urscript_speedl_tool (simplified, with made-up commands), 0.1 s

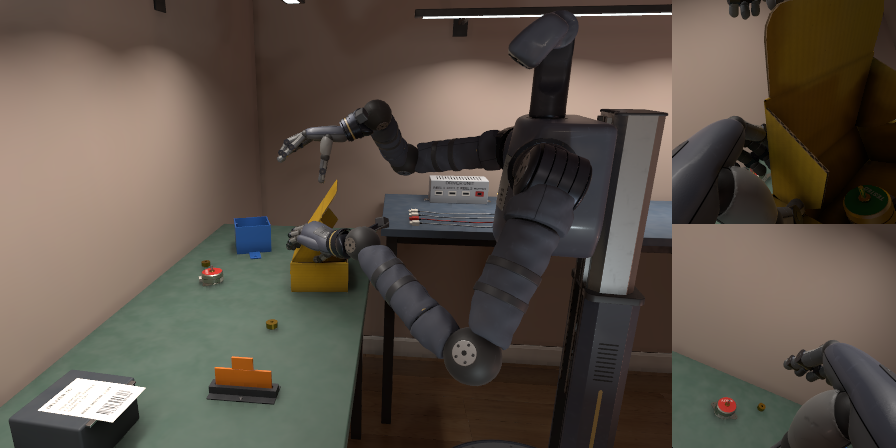R -83 204 1184, -45 88 -13, -88 -42 21, 96, tips 16 -9 124, 21 104 125, 3 106 125, -13 107 122, -29 104 102. L -62 398 1118, -29 75 60, 67 61 -43, 43, tips 15 -25 123, 21 -86 125, 4 -80 125, -13 -81 121, -27 -82 109. Base. Camera 501, 0 28 96, 100 0 0

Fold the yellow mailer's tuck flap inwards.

right: speedl(in_tool([-0.013, -0.021, 0.072, 0.00, 0.00, 0.00]), a=5)
right: rq_move(0)
right: set_thumb([0.000, 0.000, 0.000])
right: set_index([0.000, 0.000, 0.000])
right: set_middle([0.000, 0.000, 0.000])
right: set_ring([0.000, 0.000, 0.000])
right: set_little([0.000, 0.000, 0.000])
left: speedl(in_tool([-0.003, 0.001, -0.001, 0.00, 0.00, 0.00]), a=5)
left: rq_move(133)
left: set_thumb([0.000, 0.012, -0.001])
left: set_index([-0.001, -0.011, 0.000])
left: set_middle([0.000, 0.000, 0.000])
left: set_ring([0.000, 0.000, 0.000])
left: set_little([0.000, 0.000, 0.000])
set_base([0.000, 0.000, 0.00])
